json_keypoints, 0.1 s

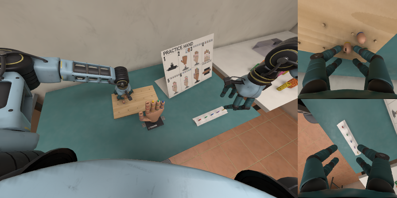R 390 -318 201, 0 0 -100, 100 -4 0, 45, tips 19 -31 131, 19 31 131, -19 31 131, -19 -31 131. L 494 209 39, 23 19 -95, -64 77 0, 26, tips 19 21 131, 19 -21 131, -19 -22 131, -19 22 131. Base. Camera 124 6 567, 55 6 -83, 10 -99 0
{"right": {"points": [389.8, -318.1, 321.0, 357.4, -316.8, 200.9, 422.8, -319.6, 201.1], "thumb": [18.8, -30.5, 130.7], "index": [18.6, 31.1, 131.0], "middle": [-18.6, 31.1, 131.2], "ring": [-18.6, -30.8, 131.1]}, "left": {"points": [466.9, 185.8, 153.0, 479.6, 226.9, 38.6, 509.2, 191.3, 38.5], "thumb": [18.9, 21.1, 130.9], "index": [18.6, -21.4, 131.3], "middle": [-18.6, -21.9, 130.8], "ring": [-18.6, 21.5, 130.9]}, "base": [0.0, 0.0, 0.000]}

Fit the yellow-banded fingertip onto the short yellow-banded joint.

{"right": {"points": [389.9, -318.0, 321.1, 357.5, -316.6, 201.0, 422.9, -319.4, 201.1], "thumb": [18.7, -31.2, 130.5], "index": [18.6, 31.7, 131.2], "middle": [-18.6, 31.7, 131.2], "ring": [-18.6, -31.2, 131.0]}, "left": {"points": [466.9, 185.8, 153.0, 482.3, 223.7, 38.6, 506.6, 194.5, 38.5], "thumb": [18.9, 16.1, 130.9], "index": [18.6, -16.4, 131.3], "middle": [-18.6, -17.9, 130.8], "ring": [-18.6, 16.5, 130.9]}, "base": [0.0, -0.1, 0.000]}
